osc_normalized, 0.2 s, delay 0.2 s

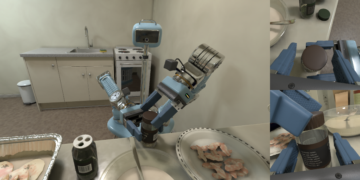R 526 356 960, 42 91 0, 91 -42 0, 71. L 525 354 1021, 58 -42 -70, -59 -81 0, 72. Camera 834 505 1251, -75 -51 -41, -57 82 3

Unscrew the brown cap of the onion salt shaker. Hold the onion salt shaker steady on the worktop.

[-0.002, 0.000, 0.003, -0.001, 0.011, -0.001, 0.09, 0.000, -0.002, -0.002, -0.002, 0.004, -0.001, 0.20]
